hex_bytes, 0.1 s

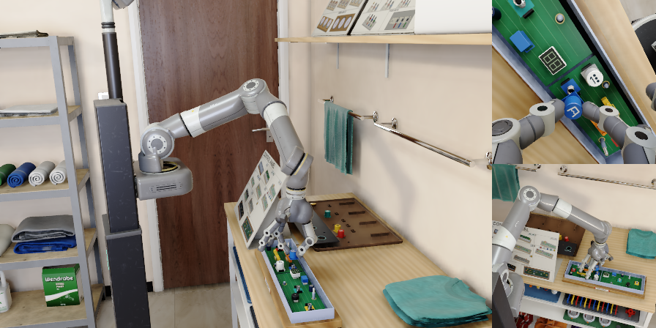R 123 644 1376, -5 100 2, -87 -5 50, 18, tips 0 -23 175, 30 96 176, 0 19 177, -30 95 177. Base. Camera 738, -1 26 97, 100 4 0

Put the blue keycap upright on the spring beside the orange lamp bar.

8197F880D800800800FAF800800800800800800800800800800800800800800800
